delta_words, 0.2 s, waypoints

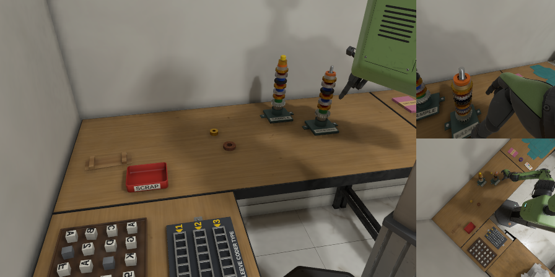R 484 523 1064, -34 92 18, 55 4 83, 56, tips 16 -3 124, 15 93 127, 6 44 74, -10 40 66. Base. Camera 704, -1 56 83, 100 2 0

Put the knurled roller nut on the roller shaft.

R left 12 down 34 near 41 tipnear 4 ccw 6 tipleft 1 close 13t499513500i500494499m500500500r500500500 B500500500
